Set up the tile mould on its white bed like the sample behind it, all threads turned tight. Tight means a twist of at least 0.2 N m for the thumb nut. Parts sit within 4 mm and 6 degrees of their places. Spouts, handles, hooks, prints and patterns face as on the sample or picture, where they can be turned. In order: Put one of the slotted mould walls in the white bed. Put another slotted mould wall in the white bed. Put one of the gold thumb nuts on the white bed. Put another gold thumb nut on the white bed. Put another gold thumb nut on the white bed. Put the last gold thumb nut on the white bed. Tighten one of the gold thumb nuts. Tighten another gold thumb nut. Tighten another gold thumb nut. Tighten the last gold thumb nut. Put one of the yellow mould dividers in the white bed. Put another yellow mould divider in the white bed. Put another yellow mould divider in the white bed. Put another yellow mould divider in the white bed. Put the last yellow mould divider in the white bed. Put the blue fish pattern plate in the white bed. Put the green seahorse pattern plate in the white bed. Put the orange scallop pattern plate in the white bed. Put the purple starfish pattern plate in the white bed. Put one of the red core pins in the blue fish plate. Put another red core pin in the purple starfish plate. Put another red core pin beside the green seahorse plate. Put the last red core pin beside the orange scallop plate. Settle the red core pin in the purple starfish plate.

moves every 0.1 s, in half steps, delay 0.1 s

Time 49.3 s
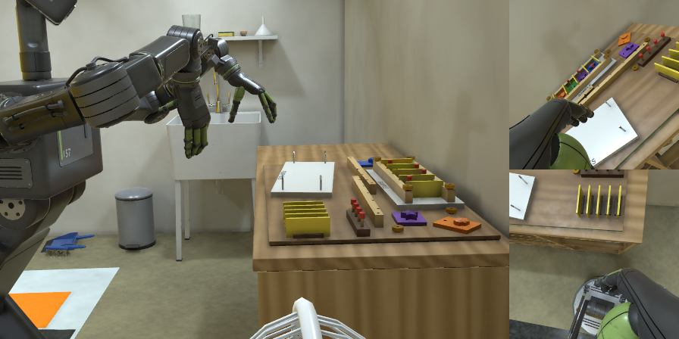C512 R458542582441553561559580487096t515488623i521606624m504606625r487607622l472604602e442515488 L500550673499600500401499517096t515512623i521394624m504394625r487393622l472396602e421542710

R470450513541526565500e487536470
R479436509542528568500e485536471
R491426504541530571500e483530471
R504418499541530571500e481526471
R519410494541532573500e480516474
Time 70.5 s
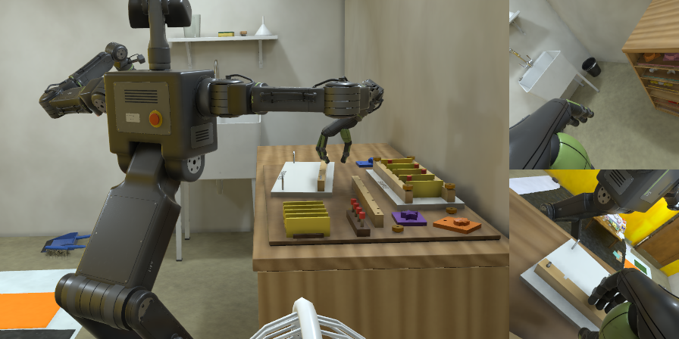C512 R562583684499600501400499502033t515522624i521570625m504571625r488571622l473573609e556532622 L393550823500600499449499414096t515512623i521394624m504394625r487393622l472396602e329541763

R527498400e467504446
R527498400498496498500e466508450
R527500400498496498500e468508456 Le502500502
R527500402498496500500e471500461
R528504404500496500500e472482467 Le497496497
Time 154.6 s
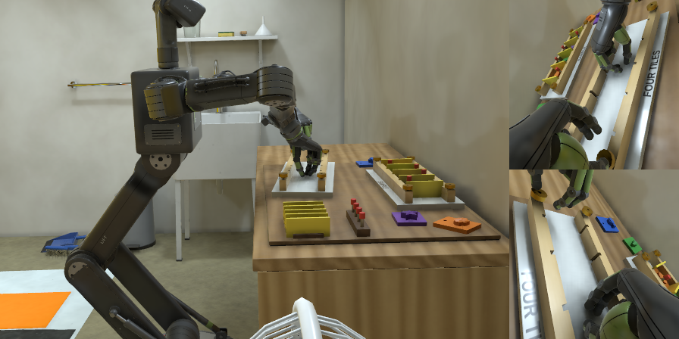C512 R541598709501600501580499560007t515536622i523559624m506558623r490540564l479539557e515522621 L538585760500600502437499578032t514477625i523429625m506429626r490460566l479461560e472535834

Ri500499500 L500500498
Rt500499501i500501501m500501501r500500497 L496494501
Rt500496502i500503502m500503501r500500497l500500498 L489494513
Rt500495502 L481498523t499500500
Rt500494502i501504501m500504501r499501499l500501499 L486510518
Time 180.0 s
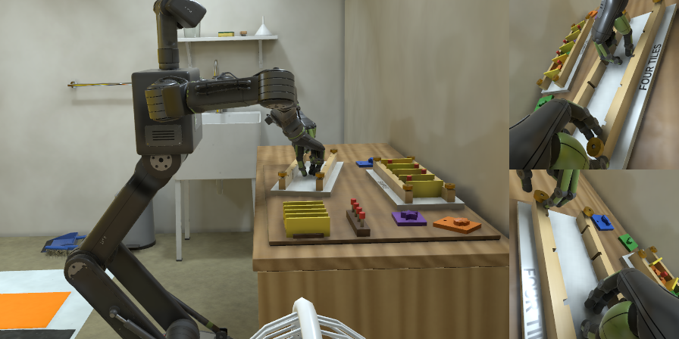C512 R543597709500600502584499555014t516533624i523562625m506562625r490541566l478539560e516525622 L542589765500600501437499578026t515473624i524433625m506431625r490460566l479461560e471536834

Lt504466485i498515494m499517492
Rt501493502 Lt502472487r500500497l501500497
Ri501501500 Lt500477491i499509498m499518493r500500497
Rt501492502 Lt497479491i499508498m500521491l501499497
Lt496485494r500500497
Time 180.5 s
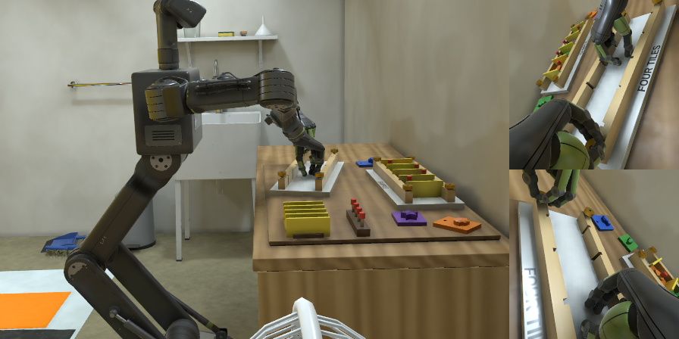C512 R543597710500600502584499555014t517533624i524562625m506562625r490541566l478539560e516525622 L542589765500600501438500578002t521457620i523445622m506433625r490460561l479461555e471536834

Lt496482492i499509497m499524490l500500498
Rt499490503 Lt496481491m498524490r500499497l500500498
Lt496485493i499507497m499519492r500500498
R495516495t498489503 Lt498495498i499502499m501507497r499500500l500499500
R497508497i499500500 Lt500503500i499500499m501496500r500500502l500500501
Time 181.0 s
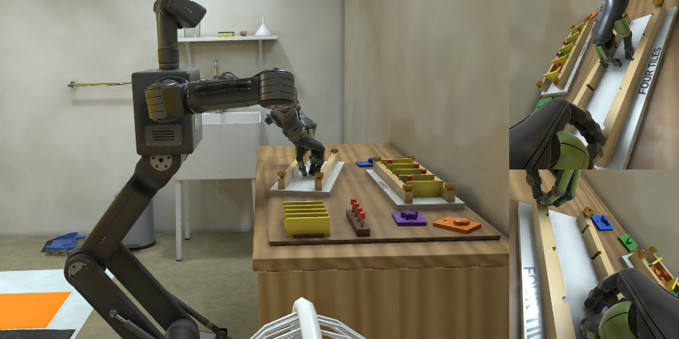C512 R543597709500600502584499555013t518534624i524563625m506562625r490541566l478539560e516525622 L542589764500600500438500578000t520454619i523445622m507437625r491459558l479460552e472536834

R498500498500500500500t496487502 Lt500506501i500498500m501494500
R497494497t495488502 Lt500508502i500497500m501493500
R497494497 L498500502t496518504i500492501m500492500r500500502l500500502
Rt498500499 Lt493523505i500490502m499497500l500500503
R498496498t501507498 Lt491524503i501491502r500500502l500500503
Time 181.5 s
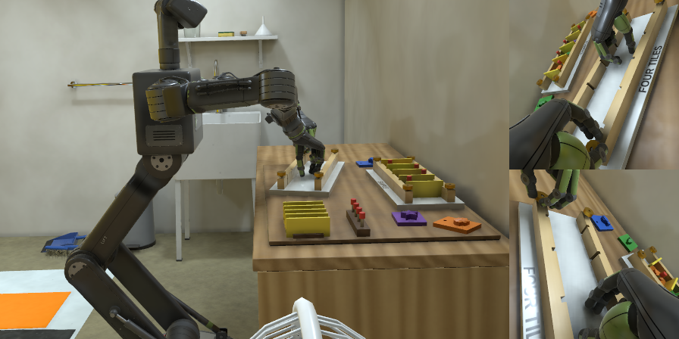C512 R543597709499600502584500555026t513522627i523563625m506562625r490541566l478539560e516524622 L542589765500600501437499578017t520465622i523438623m507428625r491459560l479460554e471536834

Rt502509498 Lt496510502i501494502r500500502l500500503
Lt499501501
Lt501496500r499500502l500500502
Li500499500r499500502
hold
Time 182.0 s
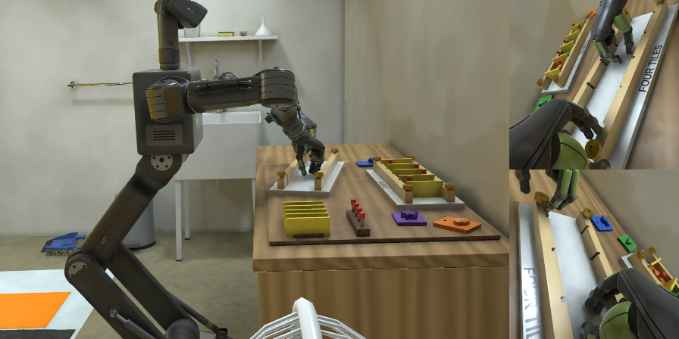C512 R543596709499600502584499555017t515531625i523563625m506562625r490541566l478539560e516524622 L542589765500600501437499578034t515478624i524430625m506429625r490459563l478460558e471536834

R498502498 L498492498r500500502l501500501e502492500
R498510502 L498478498
R497518503 L502474502
R496520501 L508486506
R498526498 L512502508
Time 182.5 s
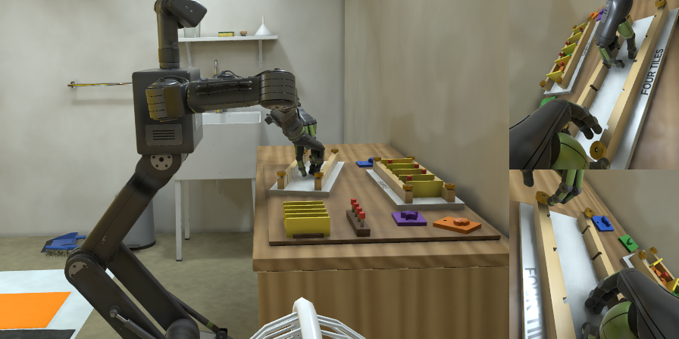C512 R543597710500600502584499555017t513531624i523563625m506562625r490541566l478539560e516525622 L543586766500600501437499578033t515477624i524430625m506429625r490459566l479460560e471535834

R499526496e502510502 L509516504
R499526496500500500500 L506518501
Rt503500501 L504512499
Rt504500501 L513506495
L539498489
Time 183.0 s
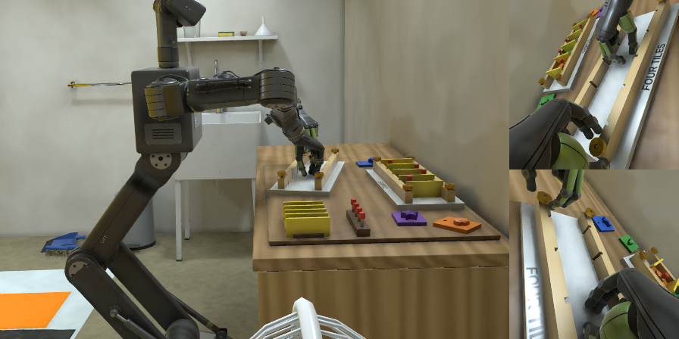C512 R543597710500600502584499555016t513532624i523563625m506562625r490541566l478539560e516524623 L544589767500600501438499578033t515477624i524430625m506429625r490459566l479460560e472535834

L552496476
Rt505499501 L546498457
L525498445t500490500
Rt506499501 L492498444t505485500
Rt507500501 L462498466t511484500
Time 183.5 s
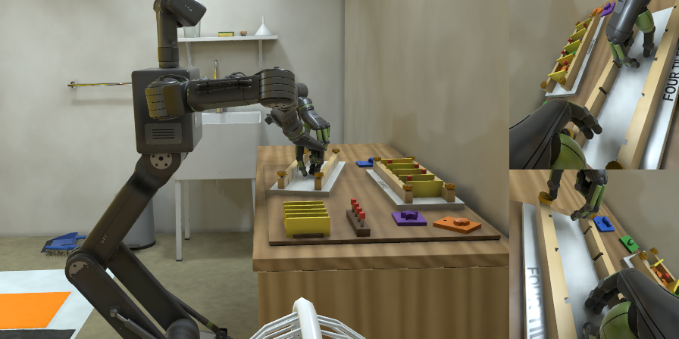C512 R543597711499600502584499555017t513531624i523563625m506562625r490541566l478539560e516524623 L553589757500600501438499578035t509479624i524429625m506429625r490459566l479460560e484536828

L448500506t508494500
L457498536t502501500
R496526499 L481498551t499504500
Rt505498502 L510500545498500500500
L537500520
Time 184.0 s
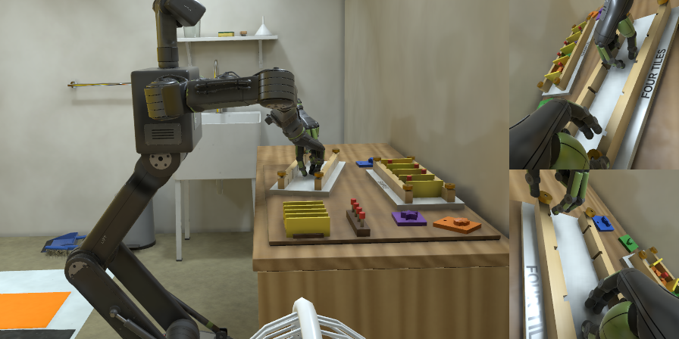C512 R543597710500600502584499555015t515533624i523563625m506562625r490541566l478539560e516524623 L545588764500600501437500578032t516476624i524429625m506429625r490459566l479460560e475536833

Rt505497502 L549500489
L546500459
Rt506497501 L527498445t498490499e544498478
Rt507497501 L496498446t501480499e522494489
L471496461t506470499
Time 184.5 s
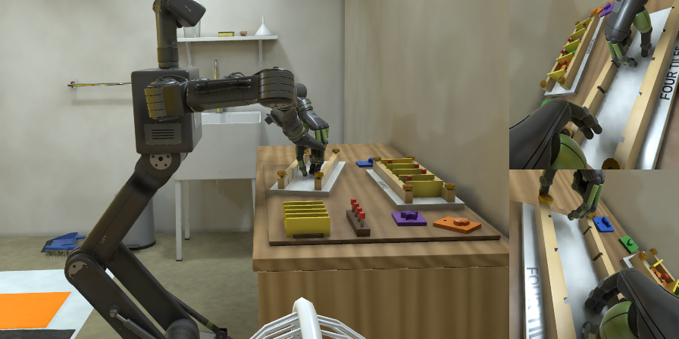C512 R543597711500600502583499555017t513531625i523563625m506562625r490541566l478539560e516524623 L552589761500600501437499578057t507501623i524429625m506429625r490459566l479460560e482536829

L454494486t513464499
Rt508499500 L457496510t521461499
Rt508499500 L476500530t523462497
L495502534t518468494
L500502529
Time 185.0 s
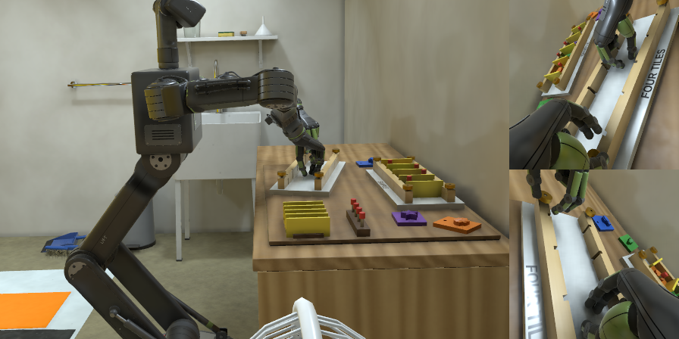C512 R543597710500600502584499555015t516533624i523563625m506562625r490541566l478539560e516525622 L544589764500600501438500578022t520466622i524429625m506429625r490459566l479460560e475536832

L499502515t502494498
Rt505496502 Lt498501501
Rt505496502 Lt496507503
Lt492505504i500505500m500504501
Rt505496502 Lt491507504i500511500m500511501
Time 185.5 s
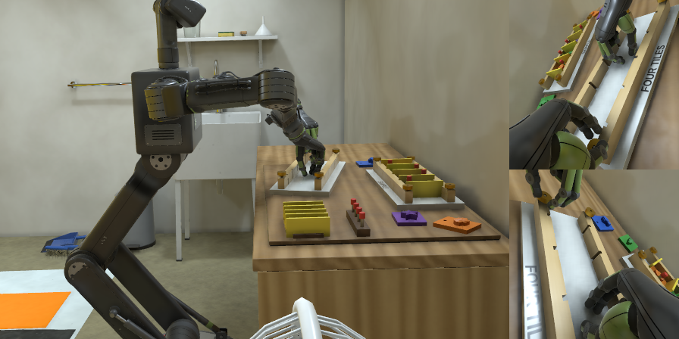C512 R544597710500600502584499555015t516532624i523563625m506562625r490541566l478539560e516525623 L544589766500600500438500578015t524459620i524430625m506429625r490459566l479460560e472535834

Lt492506503m500511500
Rt505495501 Lt494500500i499503499m500503498l500500499
Rt504495501 Lt496485494i498506497m499508495r500500497l500500498
Rt504494501 Lt498475488i498509495m499513493l500500497
Rt504494502 L503504505t498475488i498510496r500500497
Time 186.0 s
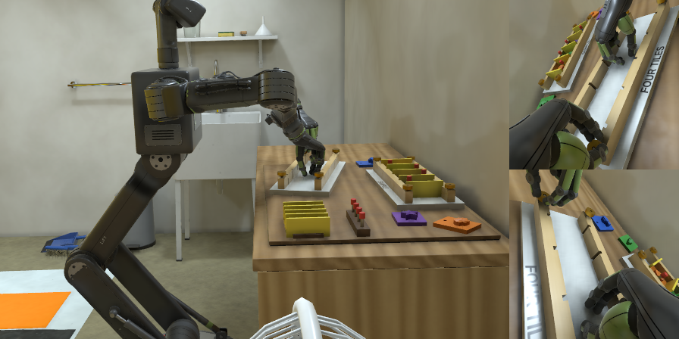C512 R544597710500600503584499555015t516532624i523563625m506562625r490541566l478539560e516525623 L544589766500600500438500578007t521459622i523441624m506433625r490459564l479460558e472535834

Lt498477488i499508497m499515493r500500497l501499498
Lt498477488i499508497m499518492l501499498
Lr500500497l501499498
Lt496480490i499508497m501517493l500500498
Rt504494502 Lt497482491i499508498m501516494
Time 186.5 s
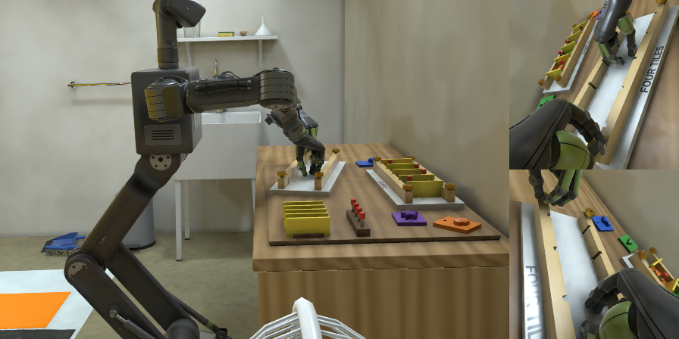C512 R544597710500600503584499555015t515532624i523563625m506562625r490541566l478539560e516525623 L544589766500600500438500578000t523454620i523443623m505434625r490459560l479459555e472535834

R496518499 Lt495490495i499503499m501512495
R496508499t504493502 Lt493509502i500495501m500502499r500500503l500500502
R498500498 Lt491523504i501488501m500495500r500500504l500500503
R498492498502500500500 Lt491526505i501488502m500494501l500501503
R498492498t501495501 Lt489529505m500494501r500500502l500500503
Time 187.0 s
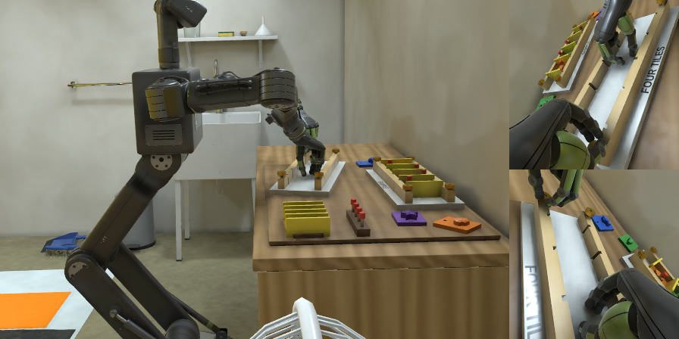C512 R543597710499600503584499555021t519527626i523563625m506562625r490541566l478539560e516524622 L544589766500600500438500578018t522465622i524432625m506432625r490460563l478460557e472535834

Rt498502499 Lt489522502r500500502
R498496500t496505498 Lt497506500m500499500r500500502l500500502
Lt501497500r500500502
Rt498503499 Lt502494500
L497496497t502495500r500500501l501501500
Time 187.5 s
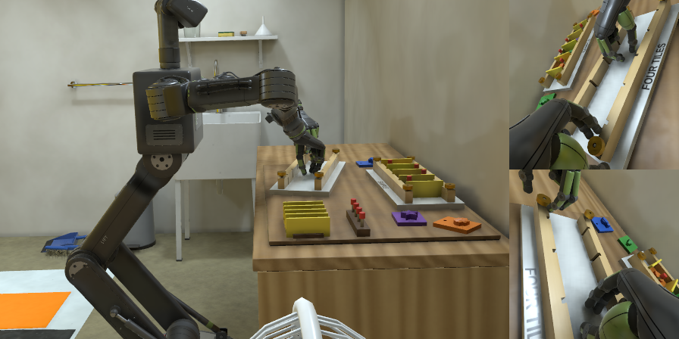C512 R544596710500600503584499555017t515531624i523563625m506562625r490541566l478539560e516524622 L545589767500600500437500578036t514480624i524429626m506429625r490460565l478460559e472535834

Ll501501500
hold
R498502498
R497512497
R497518497 L511498495
R499520496 L541496491
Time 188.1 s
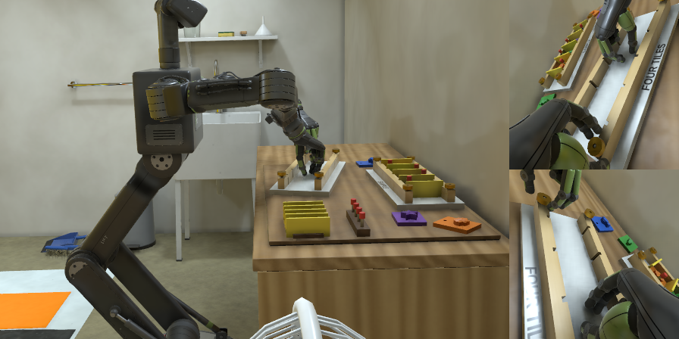C512 R543597710500600503584499555016t515531624i523563625m506562625r490541566l478539560e516525622 L545589767500600500437500578033t515477624i524429626m506429625r490460566l479461559e472535834

R500524498 L557496479502500500500
L550498458
L527498445t501491499e542496478
R501524494t502500501 L492498448t505488499
L463500473
